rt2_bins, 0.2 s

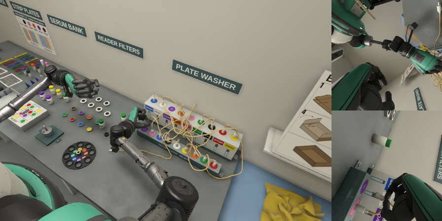R 570 25 99, 77 -51 -39, 55 83 1, 0, tips 17 38 107, 19 52 109, 7 45 62, -10 43 56, -22 42 50. L 475 202 274, 64 -76 9, 76 65 -1, 6, tips 18 -32 107, 18 -62 108, 6 -43 74, -9 -40 66, -21 -39 60. Base. Camera 77 -306 754, 63 32 -70, 51 -86 7

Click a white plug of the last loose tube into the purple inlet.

0 128 128 128 128 128 128 255 128 128 128 128 128 128 128 128 128 128 128 128 128 128 128 128 128 128 128 128 128 239 128 128 128 128 128 128 128 128 128 128 128 128 128 128 128 128 128 128
